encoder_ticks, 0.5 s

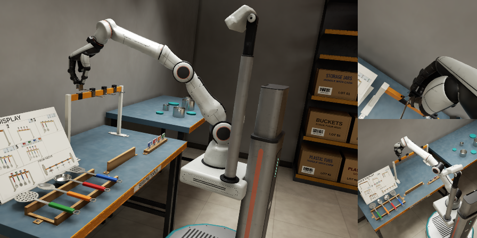R joints -28 33 39 -37 87 -7, 721 326 386, -1 -1 -100, 99 16 -1, 11, tips 22 51 176, 34 84 178, 9 83 178, -15 61 79, -31 59 72. Torso joints 382. Base. Camera -424 1429 595, 45 -86 -23, -87 -48 10
1729,2424,2494,1625,3040,1972,11,22,51,176,34,84,178,9,83,178,-15,61,79,-31,59,72,382,0,0,2048

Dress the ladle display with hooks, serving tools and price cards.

1720,2412,2542,1614,3006,1978,0,23,70,170,32,75,175,8,73,174,-15,61,79,-30,59,73,382,0,0,2048
